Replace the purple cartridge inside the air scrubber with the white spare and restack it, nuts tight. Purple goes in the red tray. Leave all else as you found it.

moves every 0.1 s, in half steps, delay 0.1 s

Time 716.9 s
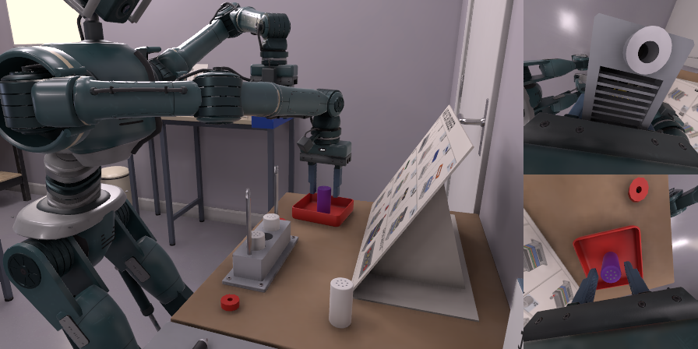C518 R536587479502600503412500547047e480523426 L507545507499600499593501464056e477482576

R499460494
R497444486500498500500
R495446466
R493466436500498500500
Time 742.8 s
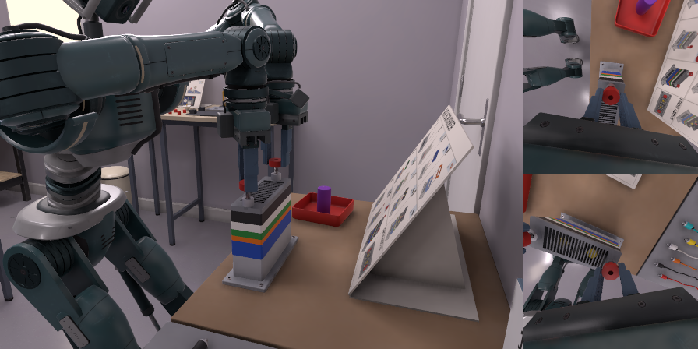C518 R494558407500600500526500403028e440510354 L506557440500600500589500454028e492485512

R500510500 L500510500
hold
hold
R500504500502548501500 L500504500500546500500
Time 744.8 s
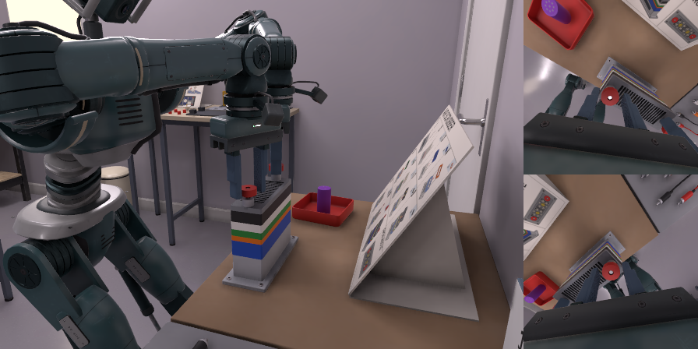C518 R494560407500600500431500427040e439509354 L506559440500600500509500400040e496493513

R500500500501406498480 L500498500501406498480
R500500500498484499500 L500500500500484500500
R500500500500566500500 L500500500500566500500
R502500501500602500500e499488502 L501500498499602502500
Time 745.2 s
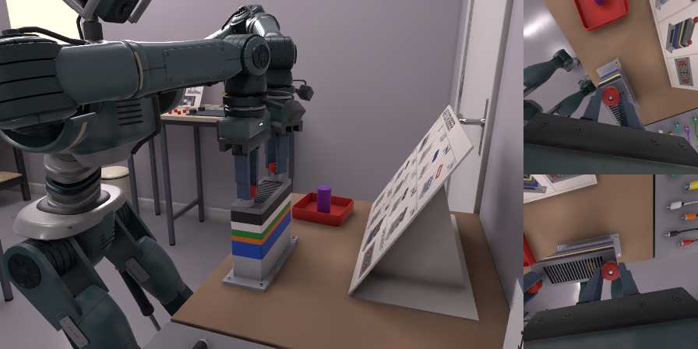C518 R494560407500600500451501413028e439510354 L506559440500600500533500406028e495491513

R502500501500610500500 L501500498499610502500
R502500501500610500492 L501500498498612499500
R502500501502610501500 L501500498497610501500
R501500503502610501500e499490502 L499500497499610502500
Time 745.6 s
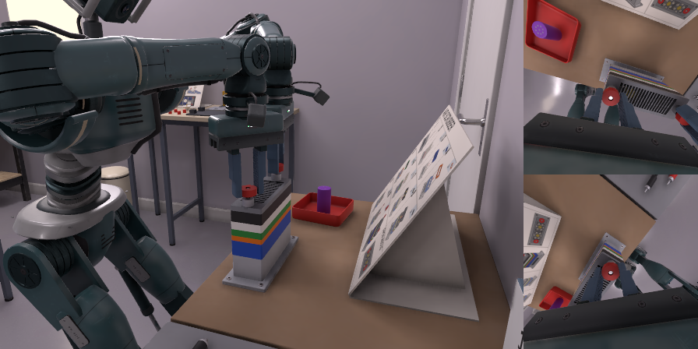C518 R494560407501600500403501478028e439508354 L506559440500600500452500412028e498496514

R501500503502594501507 L499500497499594502506
R501500503502516501500 L499500497499516502500
R501500503500434500515 L499500497497436501515e494484498
R502500501500398500512 L499500497498400499511
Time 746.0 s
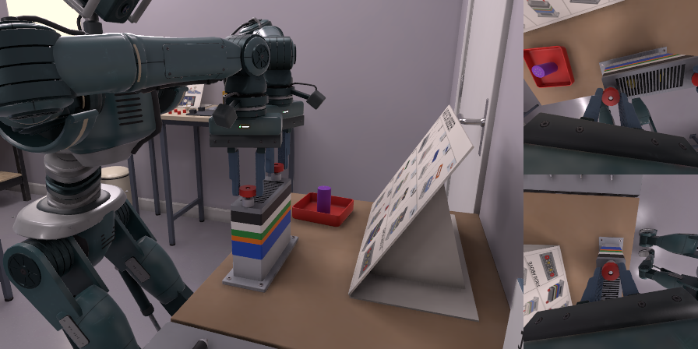C518 R494560407501600500400501492031e439508354 L506559439500600500440500420037e498496514

R502500501500390500500 L502500501500392500500
R500500500500390500500e502502501 L502500501500390500500
R498500499500392500500 L500500500500390500500
R500500500500392500500 L500500500500392500500
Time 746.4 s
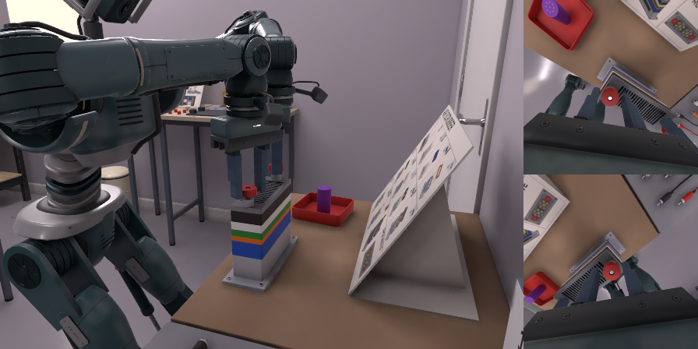C518 R494560407500600500439500421040e439509354 L506560440500600500519500402040e496492513

R500500500500406500480 L500500500500408500480
R500500500500484500500 L500500500500484500500
R500500500500568500500e499490502 L500500500500566500500
R501500503500604500500 L499500497500604500500
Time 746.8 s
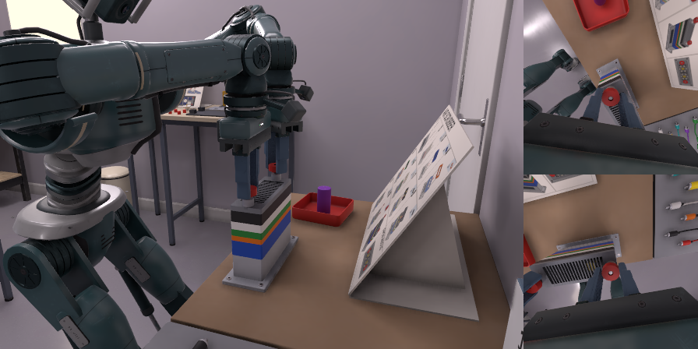C518 R494560407500600500460500408029e440510354 L506560440500600500543500409029e495490513

R501500503501610498500 L499500497500612500500
R501500503500610500500 L499500497499610502500
R501500503502610501500 L499500497499610502500
R501500503503610499500e497488501 L499500497499612502500e506516502
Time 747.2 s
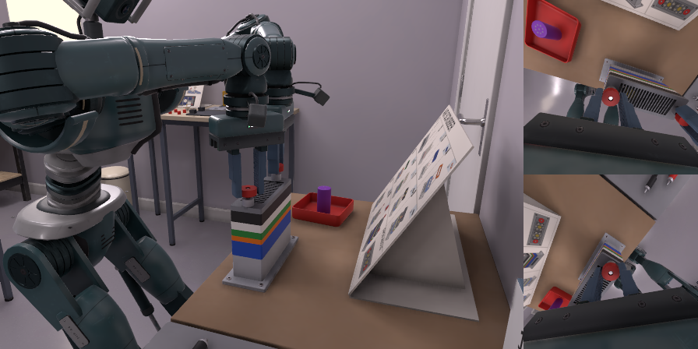C518 R494560407500600500403500477029e439508354 L506560440500600500453500412029e498496514

R501500503500596500506 L499500497499596502506
R501500503500518500500 L499500497500518500500
R501500503503434499515 L499500497500436500514
R501500503503398499511 L499500497500400500511
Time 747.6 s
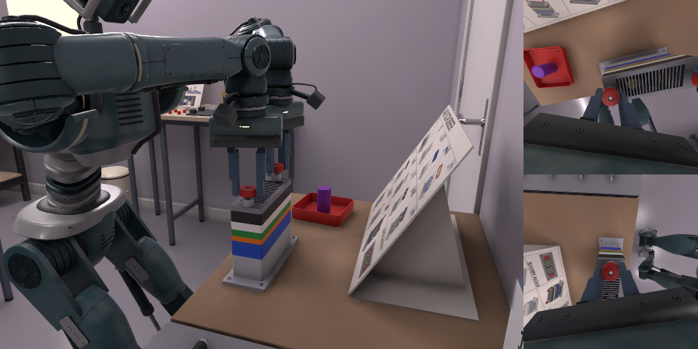C518 R494560407500600500400500501033e439507354 L506560440500600500433500426033e498497514

R500500500500392500500 L502500501500392500500
R500500500498392499500e502500501 L500498500500390500500
R500500500498392499500 L500500500500390500500
R500500500500392500500 L500500500501392498500
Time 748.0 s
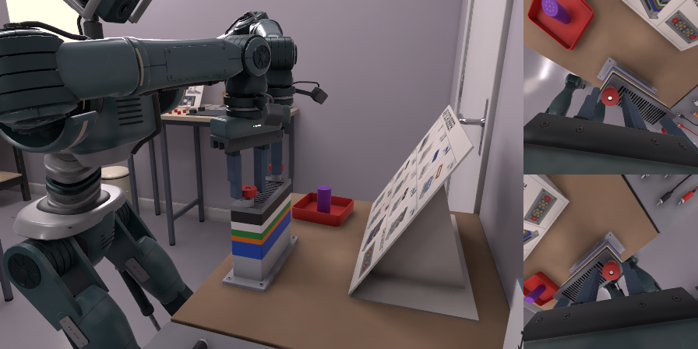C518 R494560407500600500431500427040e439509354 L506559439500600500509500400040e497493513

R500500500500392500500 L500500500501392498500
R501500498501392498500 L500500500500392500500e484472492
R500500500501406498480 L499500502500408500480
R500500500500484500500 L500498500500484500500
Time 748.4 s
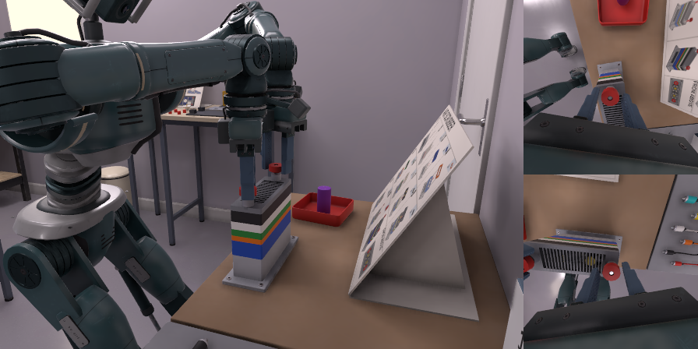C518 R494560407501600501514500401039e440511354 L506560440500600500583500444038e493487512

R500500500500566500500e499490502 L500500500500566500500
R500500500500602500500 L502500501499602502500
R499500502502610501500 L503500499499610502500
R501500503502610501500 L503500499500610500500
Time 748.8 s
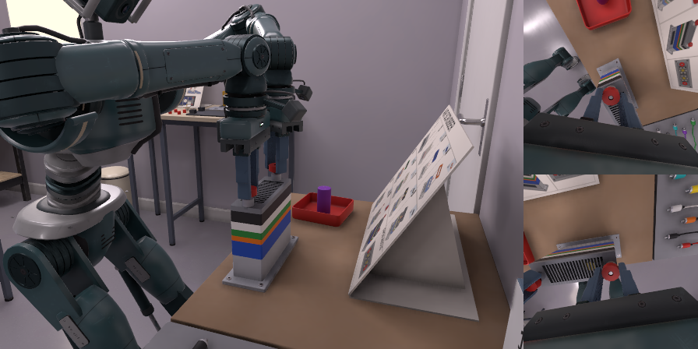C518 R494560407501600500461500408029e439510354 L506559440500600500543500410028e495490513

R501500503502608501500 L503500499498610499500
R501500503502608501500e499488502 L501500498498610499500
R501500503502610501500 L502500497500610500500
R501500503502608501500 L502500497499608502500
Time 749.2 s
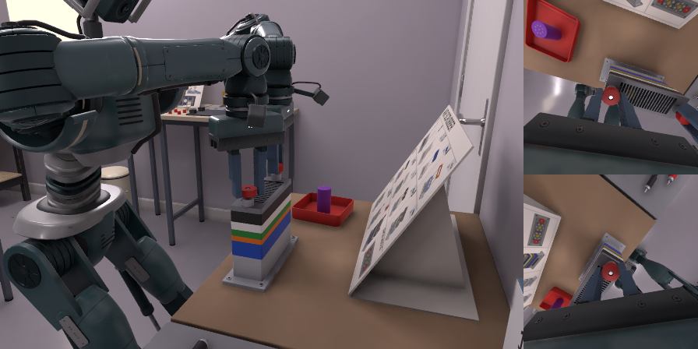C518 R494560407501600500405501468029e439508354 L506559440500600500461500408028e497495514

R501500503502594501506 L502500497497594501506
R502500504502516501500 L502500497497518501500
R502500504500434500515e502500501 L500500496498434499515
R502500504500398500511 L500500496498398499511e490478494
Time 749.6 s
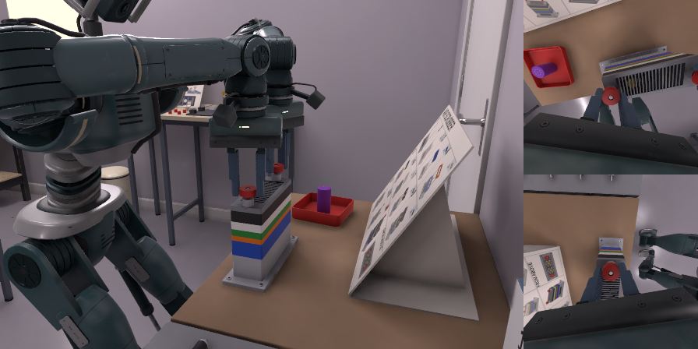C518 R494560407500600500400500502033e439508354 L506559440500600500432500426033e499498514

R499500502500390500500 L500500500500392500500
R498500499500390500500 L500500500500390500500
R499500497500392500500 L500500500500390500500
R500500500500392500500e502502501 L500500500500392500500
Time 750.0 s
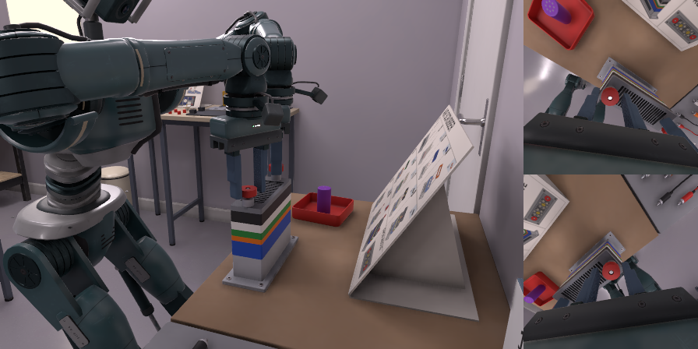C518 R494560407500600500432500427040e440509354 L506560440500600500509500400040e497493513

R500500500500392500500 L500500500500392500500
R500500500501392498500 L500500500500392500500
R501500498501400498500 L500500500501400498500
R500500500500438500500 L500500500501438498500
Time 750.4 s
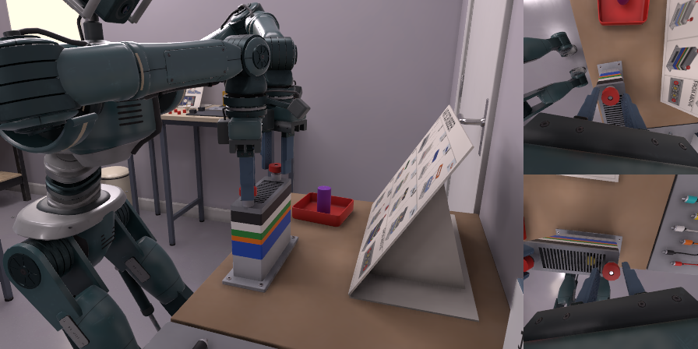C518 R494560407501600501516500401040e440511354 L506560440500600500584500446040e493488512

R500500500500478500500 L500498500500478500500
hold
hold
R500500500500548500480 L500502500500548500480
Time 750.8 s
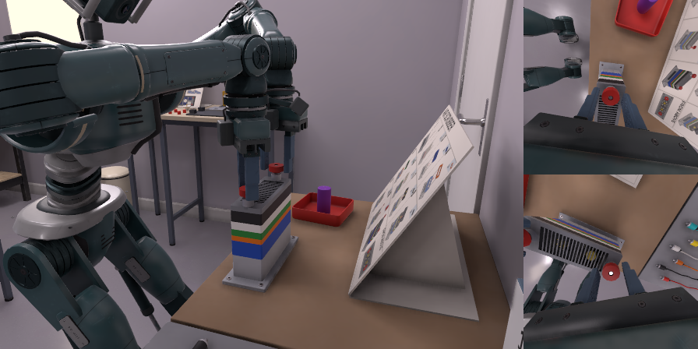C518 R494560407501600501526500403040e440511354 L506559440500600500589500455040e493487512

R500500500499594502500e502488504 L500502500500594500500
R502500501499608502500 L500500500499608502500
R501500503500608500500 L503500499499608502500e511518505
R501500503500608500500 L503500499500608500500
